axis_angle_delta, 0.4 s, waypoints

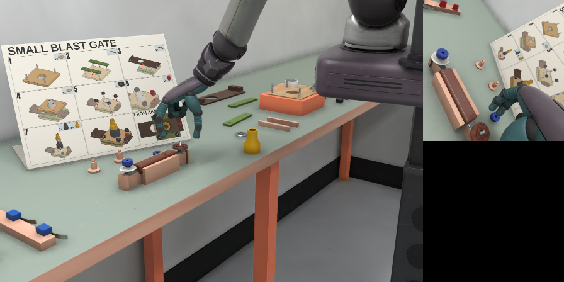R 449 185 80, 0 1 -100, 95 33 1, 61, tips 15 8 125, 24 85 125, 6 85 125, -10 40 66, -22 39 59. Base. Camera -133 1173 448, 43 -84 -32, -89 -45 0

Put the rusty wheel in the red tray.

position: -0.1 0.1 -2.5; rotation: -0.19 -0.10 0.98 0.1; gripper: 4.7; thumb: -0.1 0.7 0.0; index: 0.0 -0.9 0.0; middle: 0.0 -0.9 0.0; ring: 0.0 0.0 -0.1; little: 0.0 0.0 0.0
base: 0.0 0.0 0.0
